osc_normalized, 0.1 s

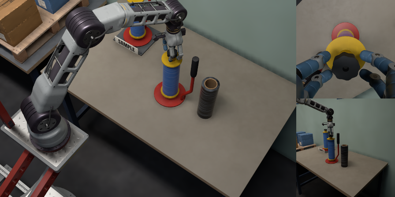R 846 -238 1075, 0 0 -100, 59 81 0, 48, tips 19 -32 147, 18 32 146, -18 32 146, -18 -32 146. Camera -79 -814 2403, 43 33 -84, 59 -81 -2

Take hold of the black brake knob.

[0.000, 0.000, 0.000, -0.007, -0.010, 0.348, 0.23, 0.000, 0.000, 0.000, 0.000, 0.000, 0.000, 0.000, 0.000, 0.000, 0.000, 0.000, 0.000]
